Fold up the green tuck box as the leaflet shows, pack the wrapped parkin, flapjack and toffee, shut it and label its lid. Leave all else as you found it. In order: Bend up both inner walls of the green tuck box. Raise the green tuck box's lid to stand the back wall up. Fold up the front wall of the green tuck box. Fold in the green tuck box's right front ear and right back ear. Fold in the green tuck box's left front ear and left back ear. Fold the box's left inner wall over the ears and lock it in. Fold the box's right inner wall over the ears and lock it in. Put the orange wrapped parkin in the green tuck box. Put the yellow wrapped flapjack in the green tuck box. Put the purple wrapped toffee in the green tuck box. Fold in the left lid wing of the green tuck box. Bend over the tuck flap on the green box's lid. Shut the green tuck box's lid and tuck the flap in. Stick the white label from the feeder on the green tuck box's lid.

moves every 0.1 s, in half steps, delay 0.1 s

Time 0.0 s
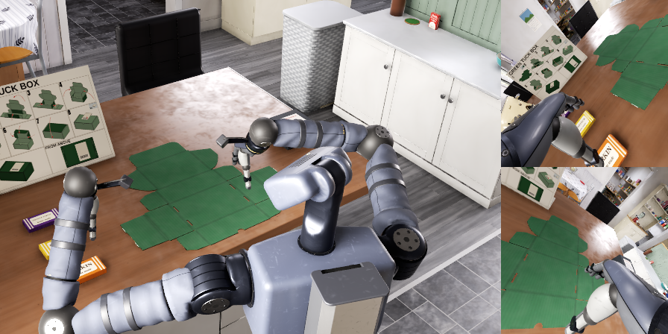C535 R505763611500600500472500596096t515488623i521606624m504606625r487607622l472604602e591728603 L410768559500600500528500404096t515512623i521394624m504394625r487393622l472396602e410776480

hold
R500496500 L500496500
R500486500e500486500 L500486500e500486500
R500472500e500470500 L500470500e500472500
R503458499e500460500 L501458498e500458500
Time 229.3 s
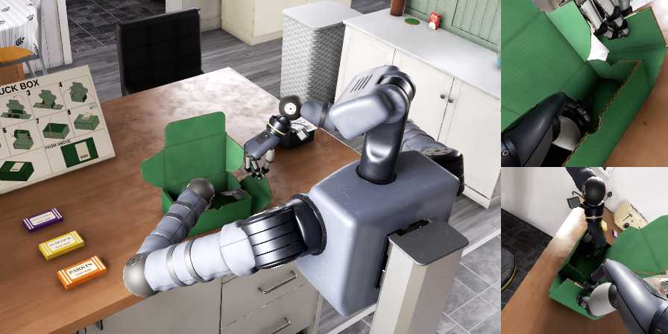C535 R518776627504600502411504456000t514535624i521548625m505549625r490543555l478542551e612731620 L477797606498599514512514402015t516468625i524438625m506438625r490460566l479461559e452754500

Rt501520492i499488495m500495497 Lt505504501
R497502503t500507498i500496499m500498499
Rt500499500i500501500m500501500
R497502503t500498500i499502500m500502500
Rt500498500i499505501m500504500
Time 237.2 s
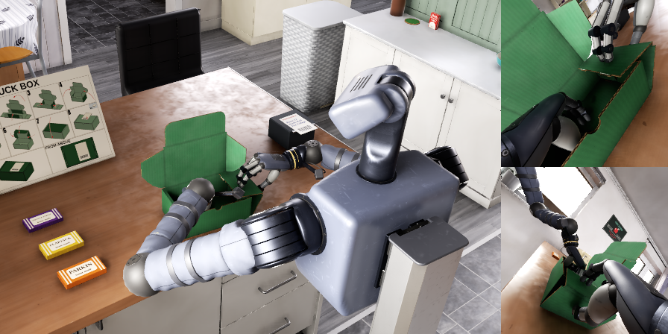C535 R510783622436572473434430472048t515515624i524577625m506578626r490540566l479539560e622759604 L477797606498599514512514402016t515469624i524438625m506438625r490460566l479461559e452754500

Rt500502500i500499500
R497502503499498497500t500503500m500499500 Lt504504501
R490502498500496494500t500507500i500497500m500496499r500500499l500500499
R481504495503492491500t501508499m500495498r500500497l500500497
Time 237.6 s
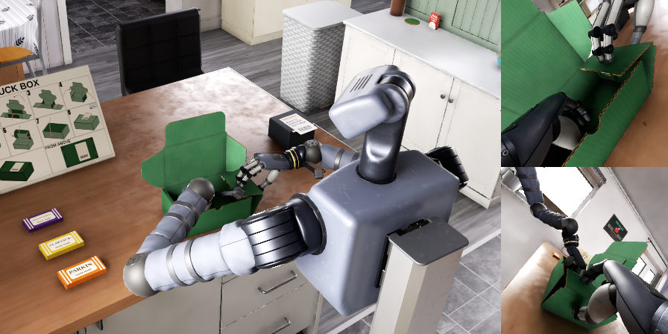C535 R510783621438573472433432471045t515517624i524577625m506578626r490540566l479539560e621758605 L477797606498599514512514402016t515469625i524438625m506438625r490460566l479461559e452754500

R477506492506490489500t501508499i499496499l501500497
R479510492504492489500t501506499i499496499m500496499r500500497
R482514496503494491500t500502500i500498500r500500497l501501497
R484516498502494494500m500499500
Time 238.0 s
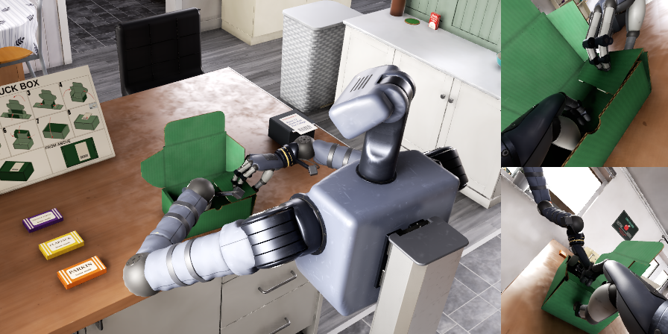C535 R507784619445578472430438464037t515522624i523574625m507574625r490540562l479539556e616755607 L477797606498599514512514402015t515468624i524438625m506438625r490460566l479461559e452754500

R487512500t500499500r500501498l500501499
Ri500499500r500501500 Lt504504501
R497506503t500499500m500500501r500501501l500500501
Ri499500500r500500502l500500502
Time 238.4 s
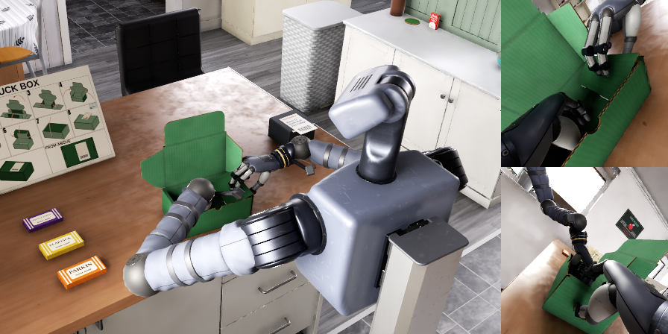C535 R505785619446579471430439463039t515521624i524574625m507575625r490541561l479540555e614755607 L478797606498599514512514402016t515469624i524438625m506438625r490460566l479461559e452754500

R497504503497500501500i499500500r500500501l500500501
R499504504493498514500i501500500m500500499
R500504506487498525500i501500500r500500499l500500499
R501508504484500526500t500499500i501502500m500502499
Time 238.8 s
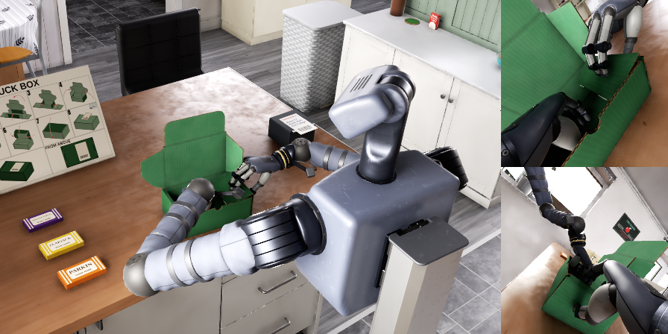C535 R505785619439572467437431465041t515519624i524576625m507576625r490541562l478540556e613759605 L478797606498599514512514402016t515468624i524438625m506438625r490460566l479461559e452754500

R499512504487500523500t500497500i500503500m500503500r500500499
R497516503t500496500i500505500m500505500 Lt504504501
R495518502t500494500r500500502l500500501
R493518502501500496500t500495500i500503500l500500502
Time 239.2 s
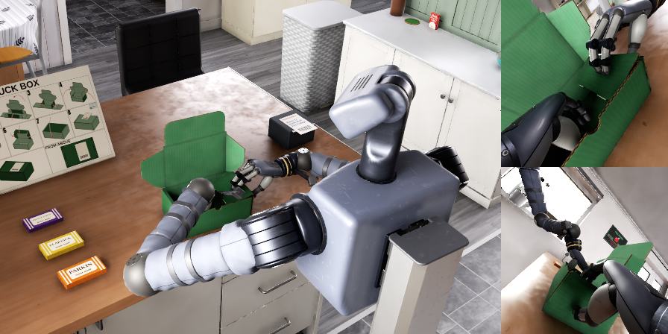C535 R505787619432564463444423469051t515515624i524581625m507581625r490541562l478540556e611763601 L478797606498599514512514402016t515469624i524438625m506438625r490460566l479461559e452754500

R495518502504500489500t501496501i499501500m500501501e505490510
R496518501509500482500i499501500r500500502l500500502
R494522500511500476500t500500501m499500501r500500503
R492524499512500473500t500502500
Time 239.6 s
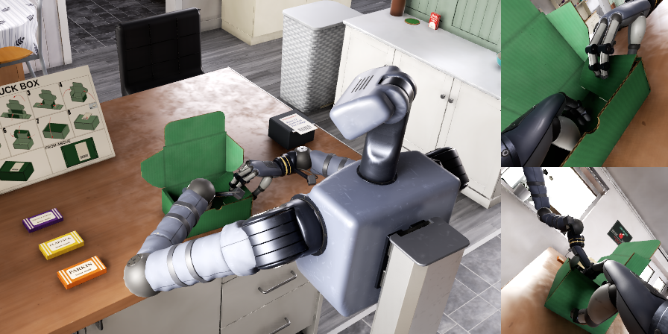C535 R506788619439572468437431465057t515511625i523582625m507582626r490541564l478540558e613760604 L478797605498599514512514402015t514468624i524438625m506438625r490460566l479461559e452754500

R490526498514500467500i500499500m499499500r500499503l501500501
R490528498513498464500
R490530498514498462500m500498499
R494530500514498462500i500498500r500499503l500499501 Lt506505502
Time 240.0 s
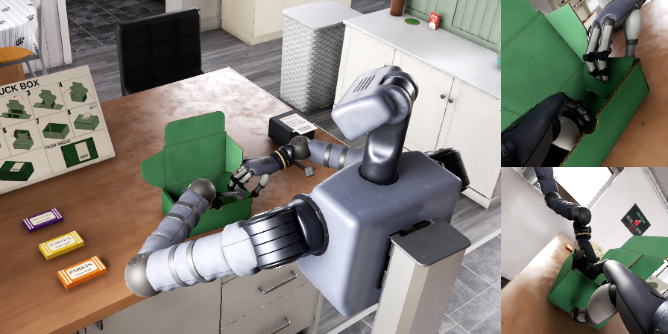C535 R506788620455587478424450458054t515513625i523582625m506582626r490540565l479540559e614752610 L478797605498599514512514402015t513468624i524438625m506438625r490460566l479461559e452754500

R496530501511498464500e485460524
R497528501505498474500r499499503 Lt506505502
hold
R497528501 Lt506506502
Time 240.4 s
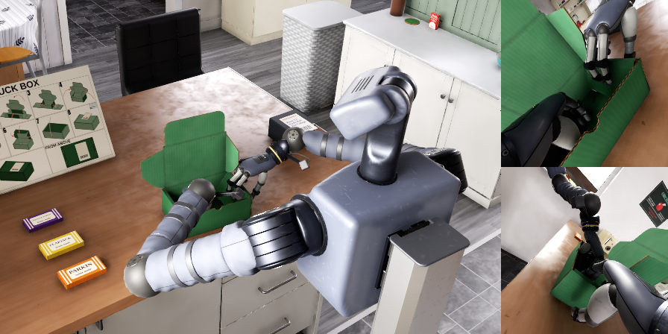C535 R507789620467593485418464455053t515513625i523581625m506581625r490539566l478539560e613746613 L478797605498599514512514402014t514467624i524438625m506438625r490460566l479461559e452754500

hold
R497526501497498490500t500504500i500496500m500496500r500501502
R497518501503498480500i500495500m500495500r501501501
R499510502510498467500t500504500i500495500 Lt506507502
R501500503514498462500t500504500i500495500m500501500
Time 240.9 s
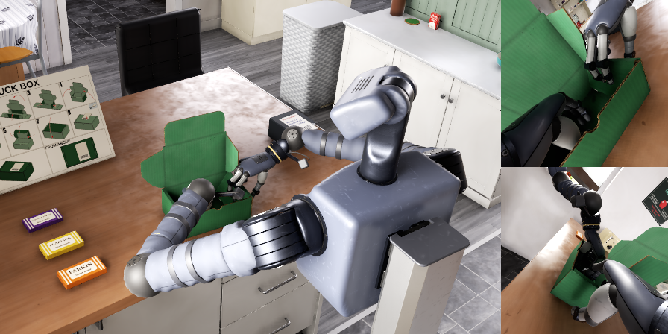C535 R507789620474596488416471454047t515516625i523578626m506578625r490540565l478539560e611742615 L478797605498599514512514402015t514468624i524438625m506438625r490460566l479461559e452754500

R502492505516500463500t500504500i501500500
R497490503510500474500t500504500i500501500
R491490501t499504500
R486494497495500507500t499504500 Lt504506501
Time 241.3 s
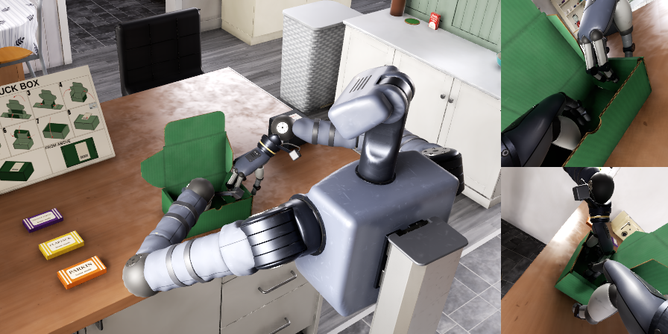C535 R508787620494600497412493452044t516520625i524578626m506579625r490540566l478539560e606735618 L477796606498599514512514402016t516469625i524438625m506438625r490460566l479461559e452754500

R482498496489500519500t500504500
R482502496488498521500t500505500
R485502499491498518500t500504500e505516493 Lt504506501
R491504501495498509500t500500499 Lt504505501
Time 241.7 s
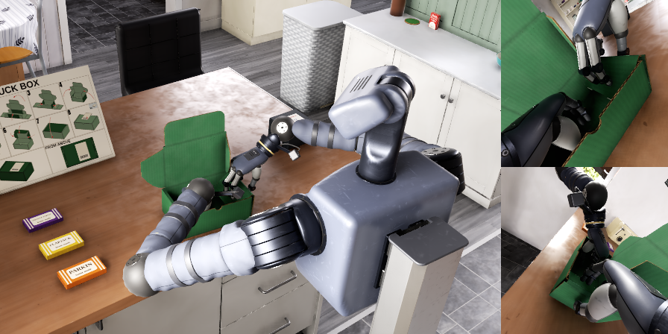C535 R505786618482598490414480453040t515524625i524578626m506580625r490540566l478539560e608740616 L477797606498599514512514402016t515469624i524438625m506438625r490460566l479461559e452754500

R499504504500496500500t501513497i500493499m500494499r500500498l501500499
R501506504501494496500t502525492i499486498m500488497r500500497l501500497
R501506504502494494500t503533488i499482497m500484496
R499504504501494496500i499487497r500500497l501500497
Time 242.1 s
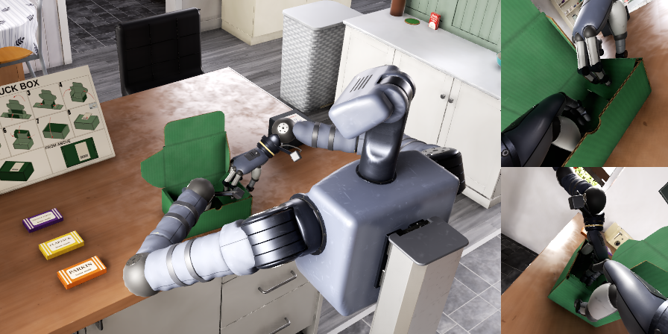C535 R505787619482598489416479450025t516531623i523571625m506571623r490540564l479539558e607739616 L477797606498599514512514402016t515469624i524438625m506438625r490460566l479461559e452754500

R496502501501494496500t503528489i499488497m500491498r500500497l501500497 Lt504504502
R492500497501496496500t502525489i499491497m500493498
R491498497503496497500t502523490i499491498m500494499r500500497l500500498 Lt505503502
R491498495501494496500t502524490i499492498m500494499l500500498
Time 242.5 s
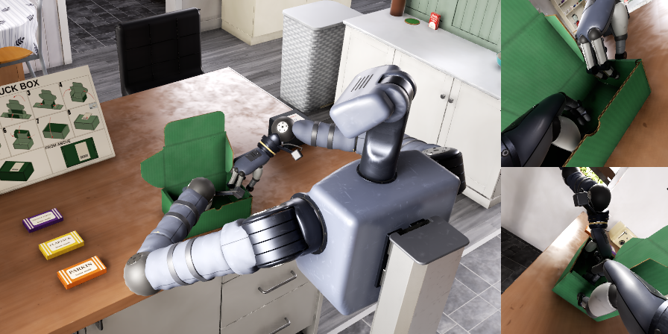C535 R507788620485598491417482448005t516541621i523561623m506561621r491540561l480539555e606738617 L478796606498599514512514402017t513470625i524438625m506438625r490460566l479461559e452754500

R493498495501494496500i499492498r499500497l500500498 Lt506503501
R494500498501494496500t503525489i499490497m500493498l500501498 Lt506503501
R494502498501494496500i499489497m499492497r499501498
Ri499488496m499491496
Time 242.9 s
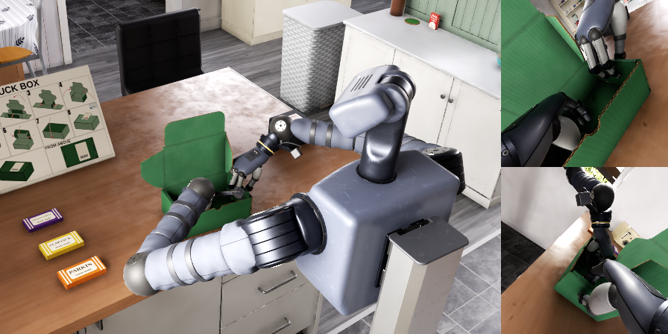C535 R507787620488599492418485444004t516542622i523561624m506560622r490540558l479540552e605738617 L478796606498599514512514402016t514469625i524438625m506438625r490460566l479461559e452754500

Rt502525488l500501499 Lt506503501
Rr500501499 Lt506503501
Rl500501499
hold
Rr500502499
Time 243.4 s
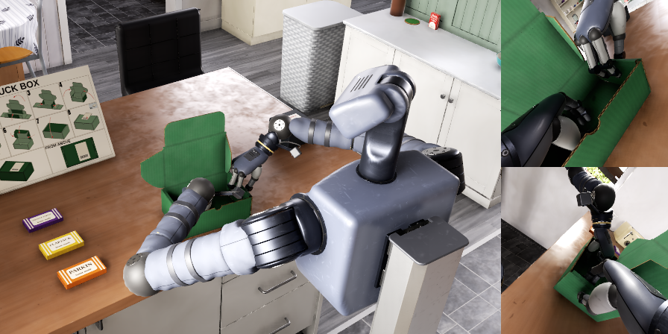C535 R507787620488599492419486444004t516542622i523561624m505560622r490542556l478541551e604737617 L477797606498599514512514402016t514469624i524438625m506438625r490460566l479461559e452754500

R494504498t501522490i499490497m500492497l500501500
R492510497t501518492i499492498m500494498
R492518499t500515494i499494498m500496498
R492522499t500513495i500496499m500497499 Lt506503501
R492528499t499511496m500498499 Lt506503501
R492532499t499510496i500497499
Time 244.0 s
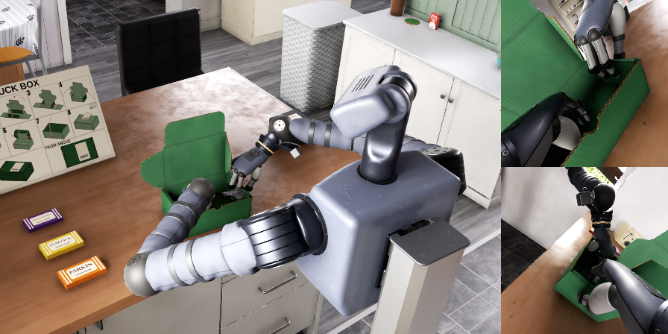C535 R507788620488599492419485444004t516541623i523561624m506560622r490543556l478542551e604738616 L478797605498599514512514402015t514468624i524438625m506438625r490460566l479461559e452754500

R493530502t501512496i499496499m500500501
R494534500499500497500t501512496i499497499
R494538500t501511496
R496544501 Lt506505501
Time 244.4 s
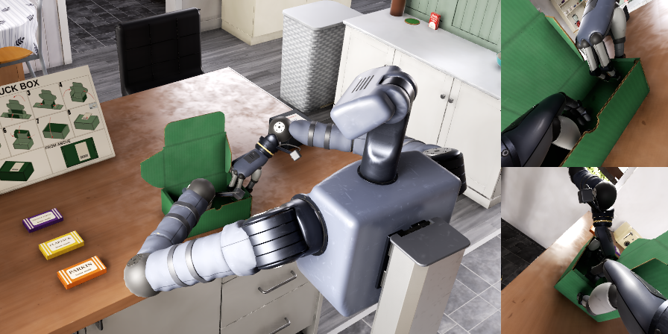C535 R506789620487599493419485443006t516539623i523560624m506560623r490543555l478542551e604739616 L478797605498599514512514402014t514467624i524438625m506438625r490460566l479461559e452754500

R496548501
R496552501 Lt507506502
R496552501 Lt507507502
R497552501t500512496m500501500
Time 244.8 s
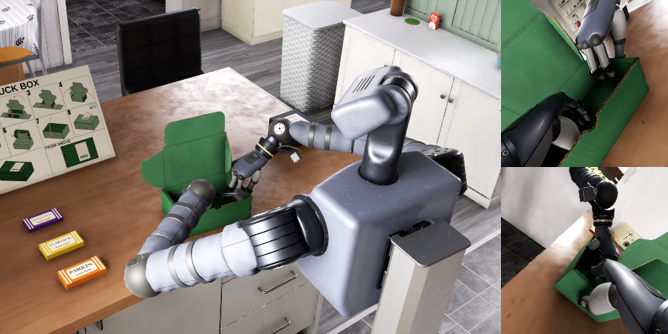C535 R506790620485599494419485443007t516538623i523560624m506560623r490543554l478542551e604739616 L478797605498599514512514402013t514466624i524438625m506438625r490460566l479461559e452754500

Ri500499500 Lt507508502
R497552501 Lt506508502
Lt505508502
Lt504508502
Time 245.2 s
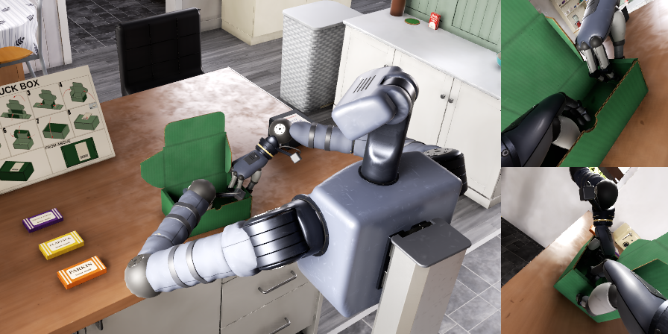C535 R506790620485599495419485443007t517538623i523560624m506561623r490543554l478542551e604740616 L478797605498599514512515402014t517467624i524438625m506438625r490460566l479461559e452754500

hold
Lt501508502
hold
Lt498507502
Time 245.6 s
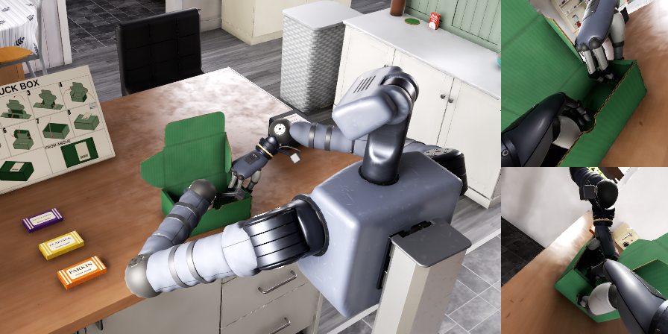C535 R506790620485599495419485443007t517538623i523560624m506561623r490543554l478542551e604740616 L479797605499599514512515402015t519468625i524438625m506438625r490460566l479461559e453754500

Lt497507501
Lt496512501i500495500m500495500
R497546501 L492518504t496522500i500487500m500487500
R497540501 L492508504t495526500i500487500m500487500
R497534501 L490496503t495527500
R497528501 L491484501t496522499
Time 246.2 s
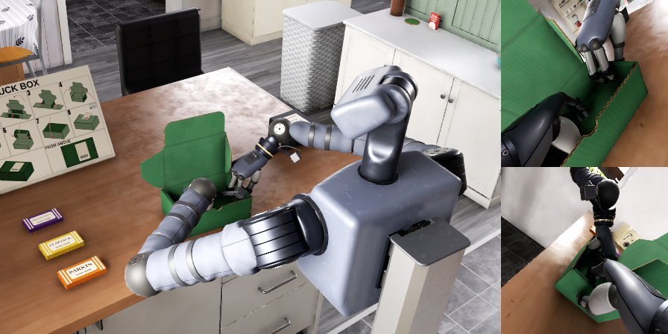C535 R506790620486599494419485443007t516538623i523560624m506561623r490543555l478542551e604739616 L478796605499599513512513402046t515486625i524425625m506425626r490460566l479461559e452754500

R497526501 L492464499
R497524501 L494446500t499505499
L494434500t501500500
R497524501 L490432498t501496500
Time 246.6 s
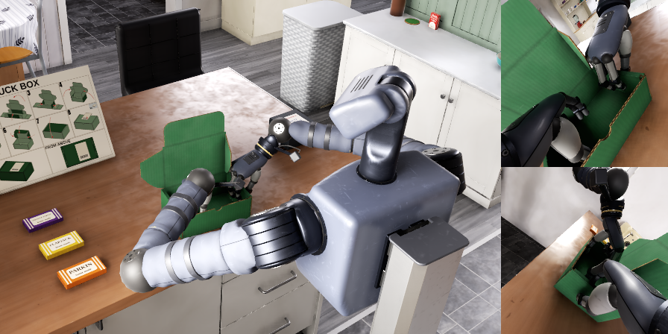C535 R506790620486599494419485443007t516538623i523560624m506561623r490543555l478542551e604739616 L477785605498599514512514402057t512496624i524424625m506424626r490460566l479461559e450750500

L487430500t502494500
L489434500t502490501
L493460502t502491501
Lt501493500
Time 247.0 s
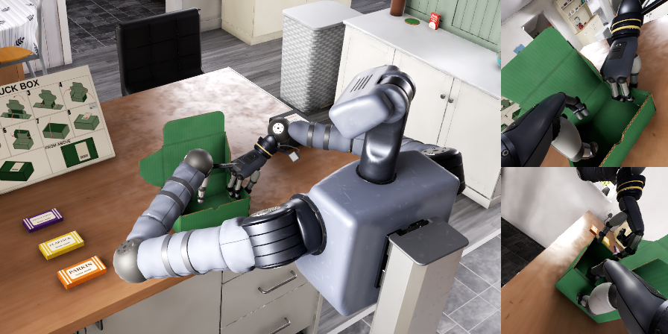C535 R506789620487599494419485443007t516539623i523561625m506561623r490544555l478542551e604739616 L476771604498599514512514402048t515487625i524424625m506424626r490460566l479461559e447745501

hold
Lt500498500
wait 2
L496504505
L495506509e497494501
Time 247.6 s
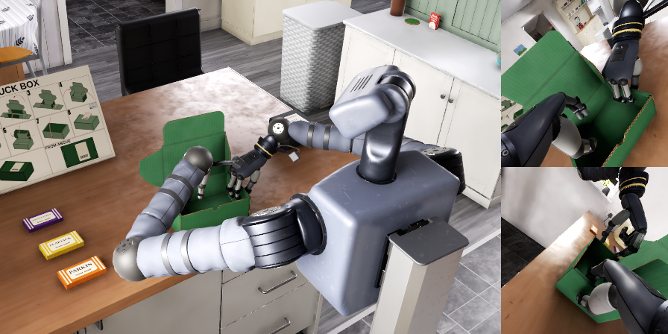C535 R506789620487599494419485443007t516539623i523561625m506561623r490544555l478542551e604739616 L476772604498599514512514402044t515483625i524424625m506424626r490460566l479461559e447745502

L495506509
L494506506
hold
hold
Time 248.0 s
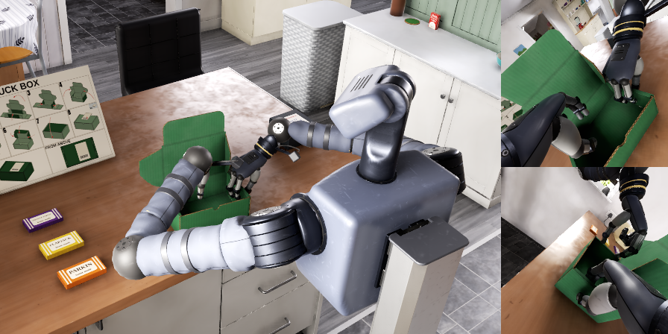C535 R506789620487599494419485443007t516539623i523561625m506561623r490544555l478542551e604739616 L475772605498599514512514402044t515483625i524424625m506424626r490460566l479461559e447744502

hold
L459498479497510501500t500508500i500491500m500492500
L421494454496520501500t500516500i500483500m500483500
L402490443496524499500t500516500
L402492443494524498500i500491500
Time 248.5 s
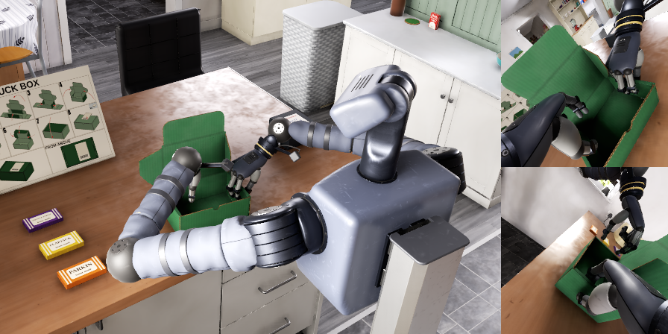C535 R506789620486599494419485443006t516540623i523561625m506561623r490544555l478542551e604739616 L465771598499599512503512401066t515493625i524412625m506412626r490460566l479461559e442738490

L403492445494524500500
L405492446494524500500
L405492444494524500500
L405494444494524500500
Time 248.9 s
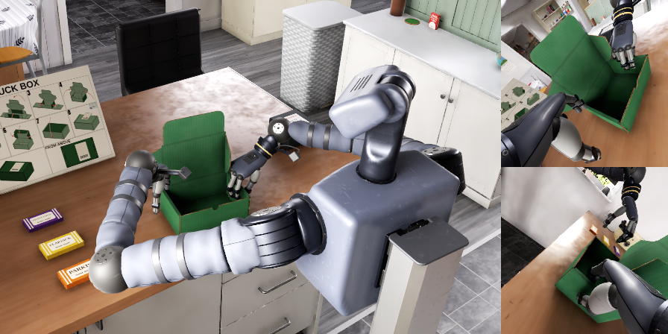C535 R506789620486599494419485443006t516540623i523561625m506561623r490544555l478542551e604739616 L445768585501600508485508401078t515500625i524407625m506407626r490460566l479461559e438731478

L412500444496512501500
L420506445496496501500
L430516447494476500500
L440524448494458498500
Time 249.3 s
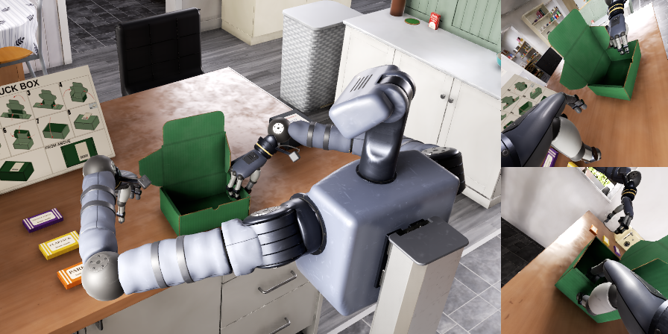C535 R506789620486599494419485443006t516540623i523561625m506561623r490544555l478542551e604739616 L427768572501600505482505402078t515500625i524407625m506407626r490460566l479461559e438728469

L447530447496448499500
L447530447496442501500
L449530447496440501500
L449532447496442501500
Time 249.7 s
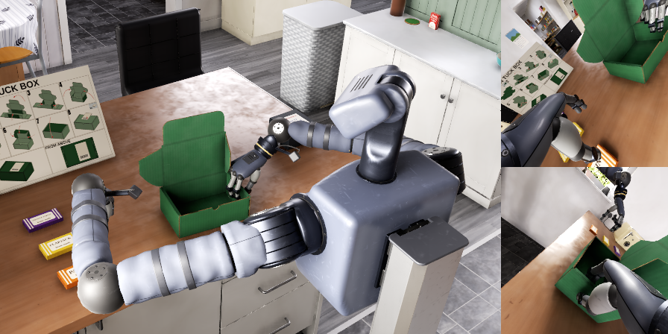C535 R506789620486599494419485443006t516540623i523561625m506561623r490544555l478542551e604739616 L416773559500600502521502402078t515500625i524407625m506407626r490460566l479461559e440723457

L449532447496442499500
L451530452496444499500
L468520471498464499500
L488508493
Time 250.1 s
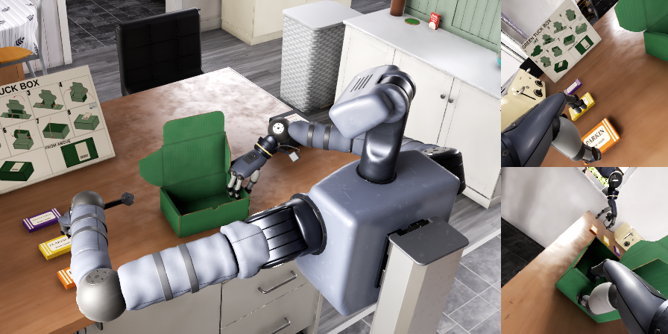C535 R506789620486599494419485443006t516540623i523561625m506561623r490544555l478542551e604739616 L406779547500600500558500419078t515500625i524407625m506407626r490460566l479461559e441720451

hold
hold
hold
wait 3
R502524501 L499502502
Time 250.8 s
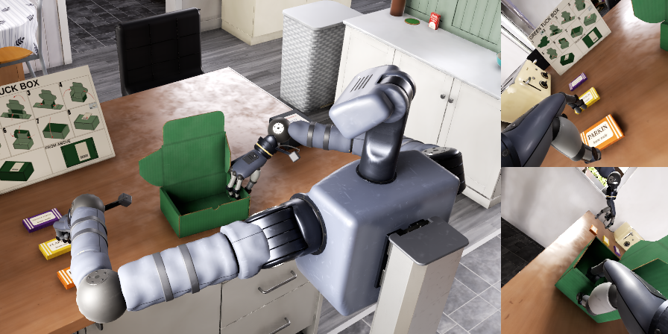C535 R506789620486599494419485443006t516540623i523561625m506561623r490544555l478542551e604739616 L406779547500600500560500420078t515500625i524407625m506407626r490460566l479461559e441720451

R503524497 L501502498 B502500500
R508524490 L503502492 B506500500
R512524485 L506504489 B509500500
R514524484i500496499m500499500 L509504488 B510500501
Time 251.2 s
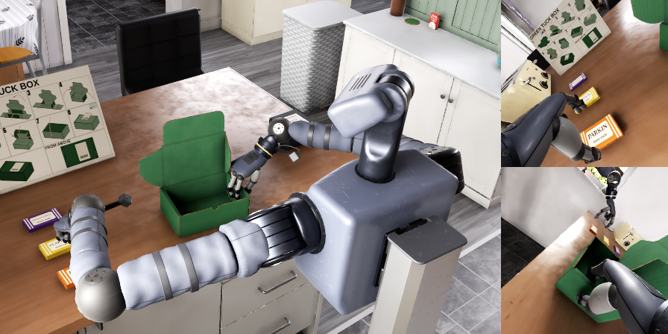C535 R506789620486599494419485443006t516540623i523561625m506561623r490544555l478542551e605739618 L406779547500600500560500420078t515500625i524407625m506407626r490460566l479461559e440718451

R516524480t500511497e516502502 L511502483 B512500501
R517524476 L513502477 B514500501
R518524475t500511496 L513502477 B515500501
R518524475 L512504479 B515500501
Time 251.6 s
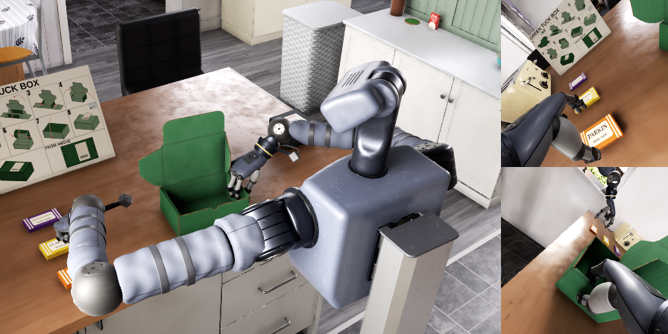C535 R506789620487599494419485443006t516540624i524561625m506561623r490544555l478542551e606739623 L406779547500600500560500420078t515500625i524407625m506407626r490460566l479461559e439714451

R518524475 L514504480 B515500501
R519524477t500511496 L513502481 B514500500
R516524480 L511502483 B512500500
R515524482 L509502486 B511500500
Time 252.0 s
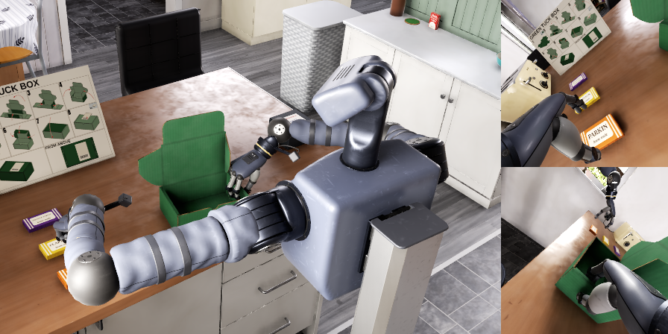C535 R505789620486599494419485443006t516540623i524561625m506561623r490544555l478542551e607739628 L406779547500600500560500420078t515500625i524407625m506407626r490460566l479461559e438709452

R514524486 L508502490 B509500500
R510524491 L504502495 B506500500
R506524496
L498502499
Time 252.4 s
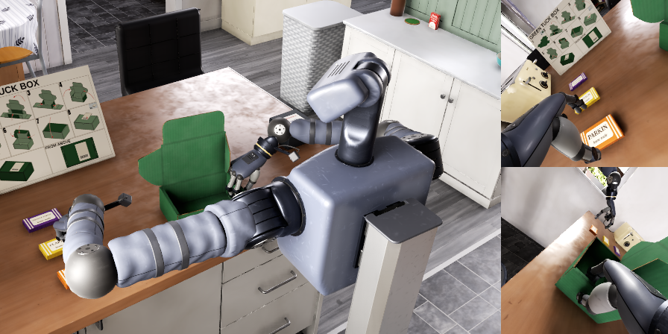C535 R505790620486599494419485443006t516540623i524561625m506561623r490544555l478542551e607739631 L406779547500600500560500420078t515500625i524407625m506407626r490460566l479461559e437707453

L499502502
hold
L498502506
R504524499
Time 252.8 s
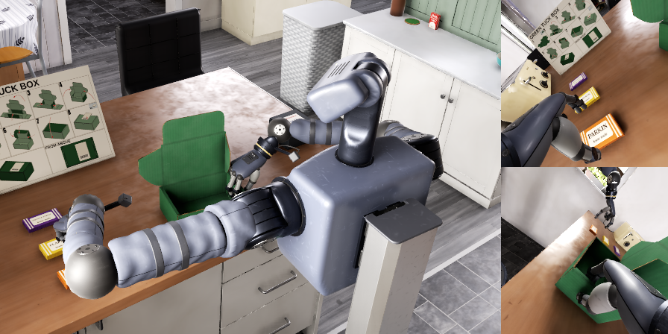C535 R505789620486599494419485443006t516540623i524561625m506561623r490544555l478542551e607739630 L406779547500600500560500420078t515500625i524407625m506407626r490460566l479461559e437707453

hold
hold
R499502504500500500500 L494528498500498500500
L491554495
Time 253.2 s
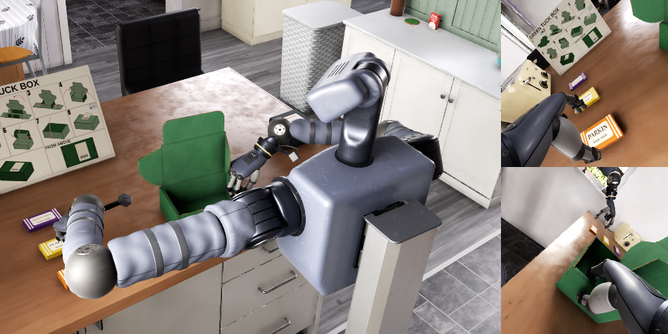C535 R506789620486599494419485443006t516541623i524562625m506561624r490543556l478542551e608739630 L405781547500600500560500420078t515500625i524407625m506407626r490460566l479461559e437707453

Rt500511496i499494498m500498499 L493562495500498500500
Rt500509497 L495554496
Rt500511496 L499546496
L500534500
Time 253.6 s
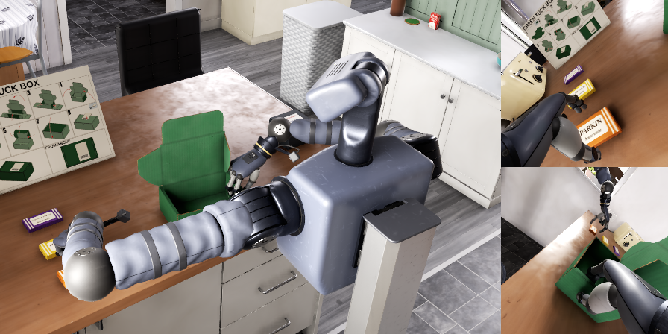C535 R505789620486599494419485443006t516541623i523562625m506561624r490543556l478542551e608739630 L404793546500600500561500421078t515500625i524407625m506407626r490460566l479461559e436712455

L502528501
L500524500
L500516500
hold
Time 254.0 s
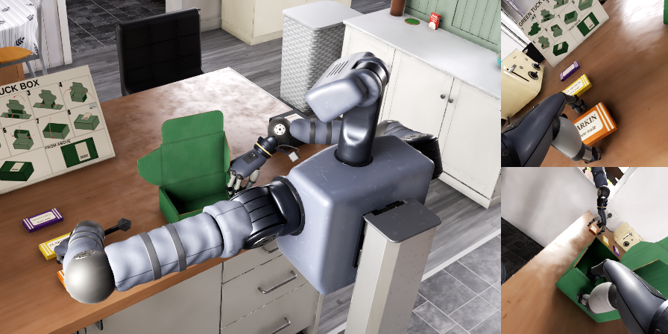C535 R505789620486599494419485443005t516541623i523562625m506561624r490543556l478542551e608739630 L404798546500600500561500421078t515500625i524407625m506407625r490460566l479461559e435714456

L500504500498500499500m500499500
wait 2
Lt500497500i500504500m500504500
Lt500496500i500505500m500505500
Lt500496500i500505500
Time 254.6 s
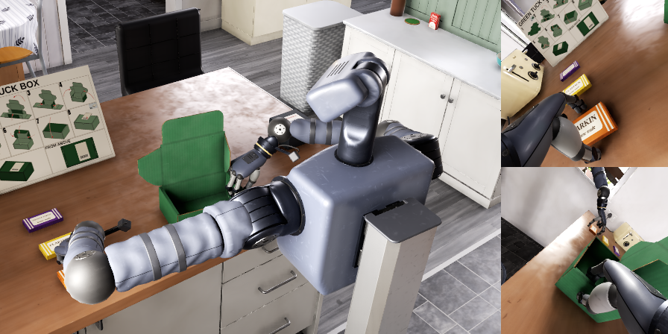C535 R505789620486599494419485443005t516541623i523562625m506561624r490543556l478542551e608739630 L404798546500600500561500421075t515499625i524409625m506408625r490460566l479461559e435714456

Lt500496500i500505500m500505501
Lt500496500i500505500m500505501
Lt500496500i500505500m500505500
Lt500496500i500505500m500505500
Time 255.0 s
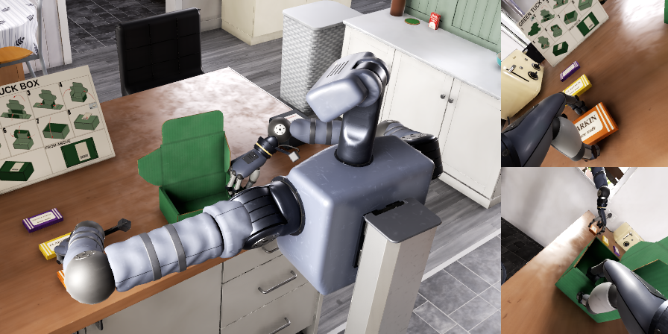C535 R505789620486599494419485443005t516541623i523562625m506561624r490543556l478542551e608739630 L404798546500600500561500421066t515494625i524415625m506411625r490460566l479461559e435714456

Lt500496500i500505500m500505500
Lt500496500i500505500m500505500
Lt500496500i500505500m500505500
Lt500496500i500505500m500505500
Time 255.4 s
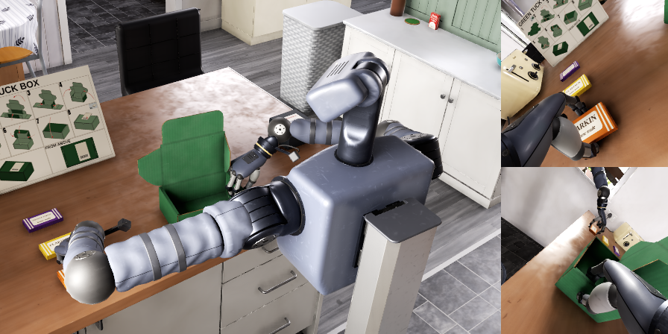C535 R505789620486599494419485443005t516541623i523562625m506561624r490543556l478542551e608739630 L404798546500600500561500421058t515491625i524421625m506416625r490460566l479461559e435714456

Lt500496500i500505500m500505500
Lt500501500i499500500m500505500
Lm500505500
Lt500498500i500501500m501500500
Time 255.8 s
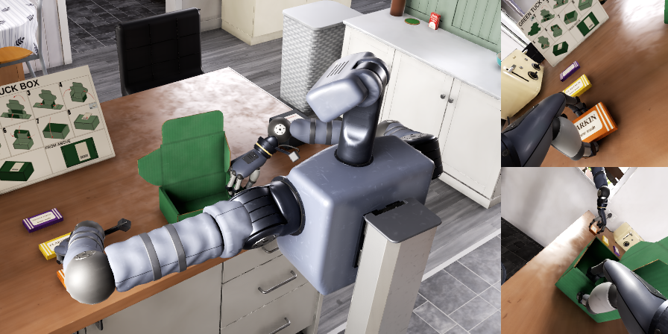C535 R505789620486599494419485443005t516541623i523562625m506561624r490543556l478542551e608739630 L404798546500600500561500421054t515491625i524422626m506422625r490460566l479461559e435714456

Lt500492500i500504500m500501500r500500499l500500499
Lt501487499i500506499m500503499r500500497l501500497
Lt500487499i500507499m500504499
Lt501487499i499507499m500506499r500500497l501499497
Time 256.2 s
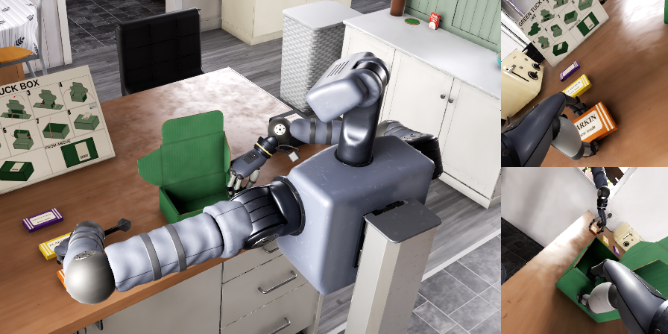C535 R505789620486599494419485443005t516541623i523562625m506561624r490543556l478542551e608739630 L404798546500600500561500421052t515489624i524422625m506422625r491460563l479461557e435714456

Li499507499r500500497l501500497
Ll500500498
Lr500500497l500500498
hold
L503498499r499499497l500499498
